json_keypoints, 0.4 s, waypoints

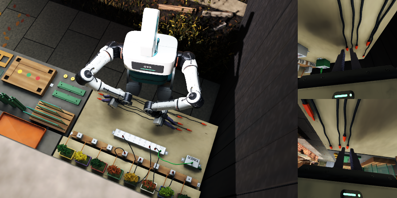R 296 -279 49, -17 -69 -70, 97 -24 0, 19. L 415 225 43, 14 69 -71, -98 20 0, 19. Base. Camera 990 117 1793, -39 -5 -92, -15 99 2
{"right": {"points": [316.7, -196.0, 133.2, 276.9, -273.9, 48.7, 314.9, -283.4, 48.7]}, "left": {"points": [397.6, 142.1, 127.9, 395.3, 229.1, 43.0, 433.9, 221.2, 42.9]}, "base": [0.0, 0.0, 0.000]}

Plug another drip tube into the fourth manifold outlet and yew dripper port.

{"right": {"points": [316.4, -197.2, 122.2, 276.6, -275.5, 38.0, 314.7, -284.8, 37.9]}, "left": {"points": [397.5, 142.3, 121.9, 395.6, 229.3, 36.9, 434.2, 221.0, 36.8]}}
